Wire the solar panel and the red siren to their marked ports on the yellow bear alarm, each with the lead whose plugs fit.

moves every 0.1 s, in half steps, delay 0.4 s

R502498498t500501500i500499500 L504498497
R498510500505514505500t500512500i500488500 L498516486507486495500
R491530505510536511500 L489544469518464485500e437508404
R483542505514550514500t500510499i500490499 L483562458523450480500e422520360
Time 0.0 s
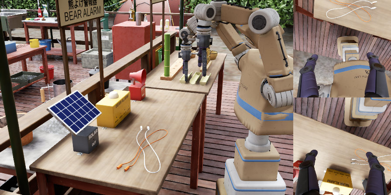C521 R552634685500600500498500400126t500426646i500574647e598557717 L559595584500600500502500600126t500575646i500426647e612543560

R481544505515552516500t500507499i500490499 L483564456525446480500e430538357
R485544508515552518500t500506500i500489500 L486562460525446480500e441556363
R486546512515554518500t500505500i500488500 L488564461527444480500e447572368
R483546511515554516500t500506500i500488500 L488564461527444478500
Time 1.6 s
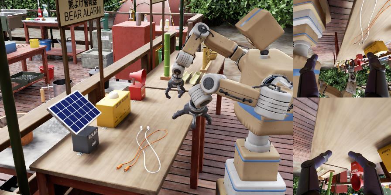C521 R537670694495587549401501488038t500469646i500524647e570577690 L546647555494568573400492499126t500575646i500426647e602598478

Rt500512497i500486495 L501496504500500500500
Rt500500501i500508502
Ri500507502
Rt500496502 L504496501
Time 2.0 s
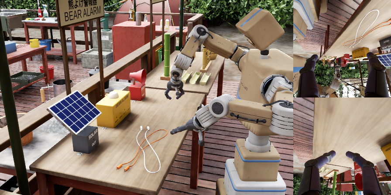C521 R537671694495586550400500490017t500479645i500513644e570578690 L545653552485563576402500481126t500575646i500426647e608604475

R505496503 L507494503
R505496503
L503496504
hold
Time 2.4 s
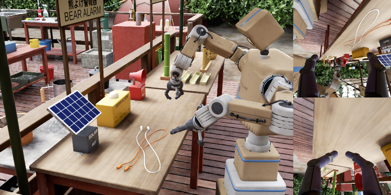C521 R537671694495586550400500490023t500480646i500519646e570578690 L544653552485563577402500481126t500575646i500426647e608604475

hold
hold
B504503501
B511509502
B519515503
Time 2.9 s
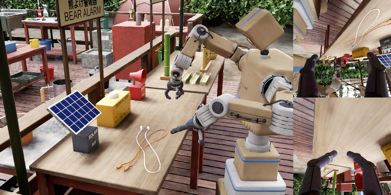C521 R537670694495586550400500490024t500479646i500520646e570578690 L545653552485563576402500481126t500575646i500426647e608604475

R497498496500500500500 B526521504
R500498498 B533526505
B537529506
B540532507
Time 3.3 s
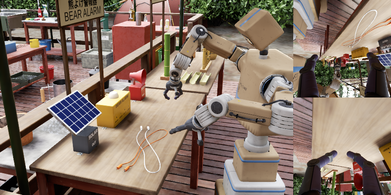C521 R530670690495587550401500489025t500479646i500520646e565578686 L539653547485563576402500480126t500575646i500426647e604604471

B541533507
B541533506
B537530506
B534527506
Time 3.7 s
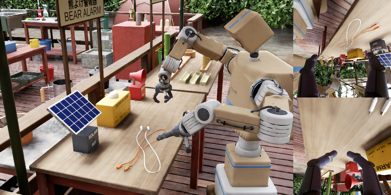C521 R515671676494587550401500488025t500479646i500520646e548578673 L526653534484563576402500479126t500575646i500426647e591604459

B528522505
B521516503
B513510502
hold
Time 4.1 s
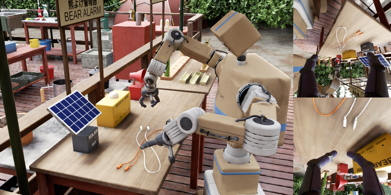C521 R497670661493586550401500486025t500479646i500520646e530578658 L511653519482563576403500477126t500575646i500426647e578604444

hold
hold
R500504500e490524503 L500504500e492514501
R500520500e486548514 L498520500e490544502
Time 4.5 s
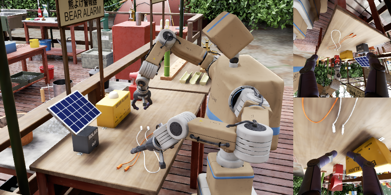C521 R490670655493586550401500485025t500479646i500520646e524577653 L505653513482563576403500476126t500575646i500426647e573604439

R502536502e489554510 L500534502e490566502
R502542502e492550501 L502542502e490574502
R502540502e495544497 L502540502e490568502
R502532502e498538498 L502530502e488564504
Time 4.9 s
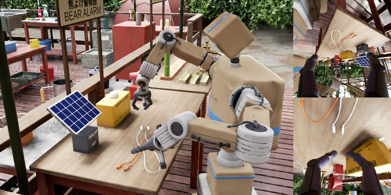C521 R490672655493587550401500485025t500479646i500520646e522582655 L505655513482563576403500476126t500575646i500426647e572608439

R502516502e500524498 L502514502e488550504
Le488524502
hold
hold
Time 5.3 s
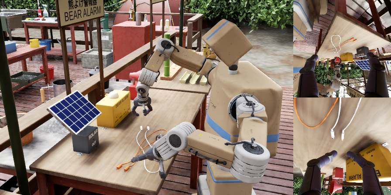C521 R490682655493586550401500485025t500479646i500520646e522592656 L505665513482563576403500476126t500575646i500426647e571624439

hold
R503526504500502500500e494512487
R501552506e489524481
R499560504500502500500e485534484
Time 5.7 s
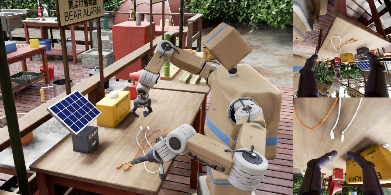C521 R490682655493586550401500485025t500479646i500520646e522592656 L505665513482563576403500476126t500575646i500426647e570626440

R501554504498504500500
R503546504
R503534504
R502524502
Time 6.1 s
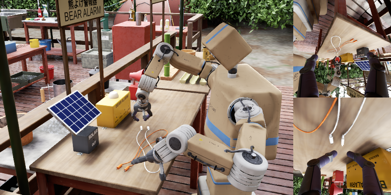C521 R490691656494586550401501487025t500479646i500520646e520597653 L505665513481563576403500476126t500575646i500426647e570627440

R502518502
R500510502
hold
hold
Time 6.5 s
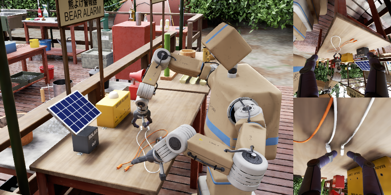C521 R490700656494587550401501488025t500479646i500520646e518603652 L505665513481563576403500476126t500575646i500426647e570626440

Rt500505500i500496500
R502500502
Rt500505500i500495500
Rt500506500i500495500
Ri500495500
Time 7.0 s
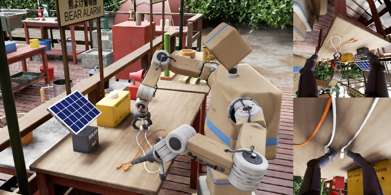C521 R490701656494587550401501488024t500479646i500519646e517604652 L505665513482563576403500476126t500575646i500426647e570626440

Rt500506499i500495500
R500498502t500506499i500495500
Rt500506500i500495500
R502498502t500505498i500492497
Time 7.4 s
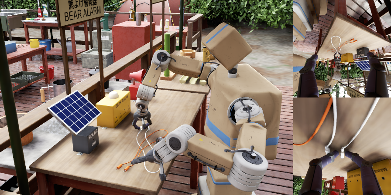C521 R490701656495587550401501488012t500485647i500513646e517604652 L505665513481563576403500476126t500575646i500426647e570626440

Rt500517491i500475486
R502500502t500527483i500461472
Rt500522487i500467479
Rt500515492i500476486
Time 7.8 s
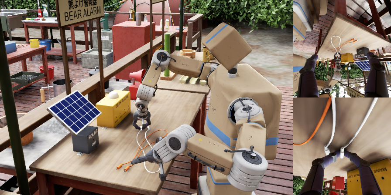C521 R490701656494587550401500488005t500489646i500510647e517604653 L505665513482563576403500476126t500575646i500426647e570626440

R502500502t500513493i500477487
hold
Rt500516492i500475486
R504502501t500520490i500470482
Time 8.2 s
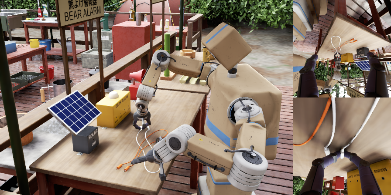C521 R490701656494587549401500488003t500490645i500509646e517604653 L505665513482563576403500476126t500575646i500426647e570626440

Rt500523487i500466478
R502500502t500526484i500462473
Rt500528482i500459469
Rt500531479i500456464
hold
Rt500530480
R500484498497498505500
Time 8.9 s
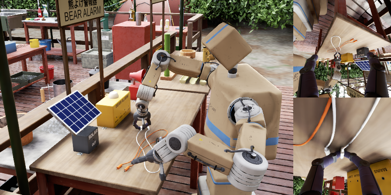C521 R490701656494587550401500488002t500490645i500509646e517604652 L505665513482563576403500476126t500575646i500426647e570626440

R497462492492492511500
R489450481485484519500t500526484i500461471
R481456467478480526500t500520489i500467479
R471464456474478530500t500515493i500475486
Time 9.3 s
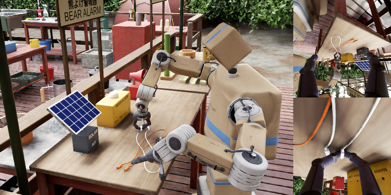C521 R490701656494587549401500488002t500491644i500509645e518603653 L505665513482563576403500476126t500575646i500426647e570627440

R466472449473476533500t500513494i500477488e513492547
R463476443471474535500e510508553
R463478443471472535500t500518491i500472484e507526558
R461478443471472535500t500521489i500468480e507536562
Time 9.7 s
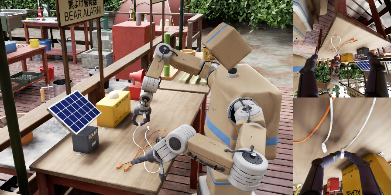C521 R486692650474590536404482477002t500490645i500509646e522594662 L505665513482563576403500476126t500575646i500426647e570626440

R461480443471472535500t500524486i500464475
R461484441469472535500t500527483i500461471
R461492441469472535500t500530480i500457466
R458500440469472537500t500531480i500456464
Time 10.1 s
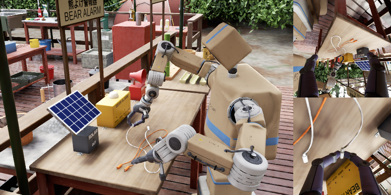C521 R476687636448585509418453466003t500490645i500509646e524598674 L505665513482563576403500476126t500575646i500426647e570626440

R459506442469472537500e514586550
R457510442469472535500t500530480
R455510444471472537500e506604511
R455510444470472539500e500612490 L502496502
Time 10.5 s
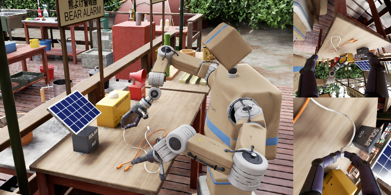C521 R466684620428565476444425466002t500491644i500509645e526611686 L505665513481563576403500476126t500575646i500426647e570627440

R455512446469474537500
R458514452473474535500
R464514463478478530500
R470518478483484523500
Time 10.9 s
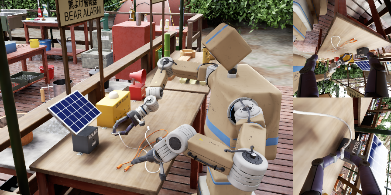C521 R457686608422542453467409474002t500491644i500509645e527630689 L505665513481563576403500476126t500575646i500426647e570626440

R475520494488490514500
R482514503493494509500
R493506505t500526485i500460471
Rt500520489i500467478
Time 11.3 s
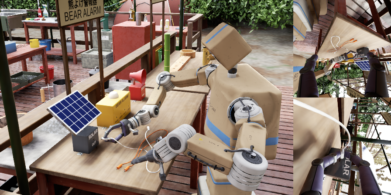C521 R447688599425514436492401488002t500491644i500509645e526646679 L505665513481563576403500476126t500575646i500426647e570626440

R502498502t500515493i500474485
Rt500513494i500477487
hold
hold
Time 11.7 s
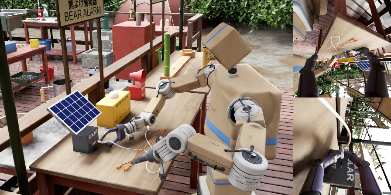C521 R444691598427507432498400492002t500490644i500509646e526651676 L505665513481563576403500476126t500575646i500426647e570626440

R495498507496502503500
R488498514493504505500
R486498516491504505500
R488496514491504505500
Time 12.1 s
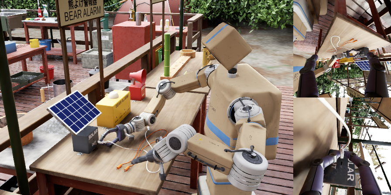C521 R444691598427507432498400492003t500489645i500509646e526651676 L505665513481563576403500476126t500575646i500426647e570626440

R489498510495504505500
R491498507
R491496507
R491496505
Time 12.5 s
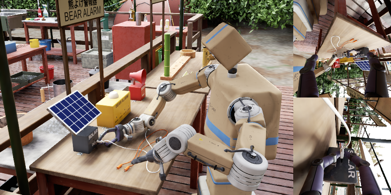C521 R441691601425502434500400497003t500489645i500509646e527655673 L505665513482563576403500476126t500575646i500426647e570626440

R493496505t500516493i500475486
Rt500519490i500470482
Rt500523488i500466478
Rt500526485i500462473
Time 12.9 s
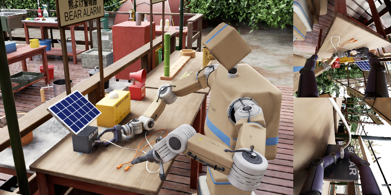C521 R439691602424500435502400498003t500489645i500509645e528657672 L505665513481563576403500476126t500575646i500426647e570626440

R493496505t500530481i500457466
R489496506t500531480i500456464
R485494506
R485494508
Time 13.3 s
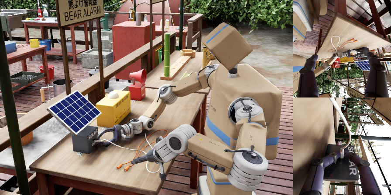C521 R439691602425500434502400498002t500490645i500509645e528657672 L505665513481563576403500476126t500575646i500426647e570627440

R483494509
R481494509
R479494509
R479494509
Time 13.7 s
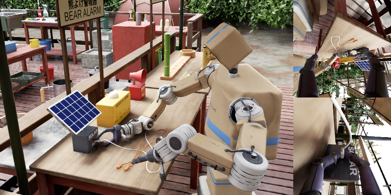C521 R438691602425500434502400498002t500491644i500509645e528657671 L506665513481563576403500476126t500575646i500426647e570627440

R477494512
R476494512
R474494512
Rt500530480i500456466
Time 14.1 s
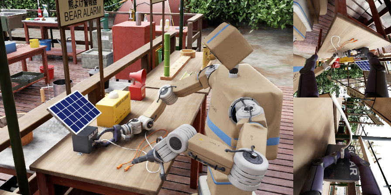C521 R438692602425500434502400498002t500491644i500509645e528658670 L506665513481563576403500476126t500575646i500426647e570627440

R472494512
hold
hold
hold
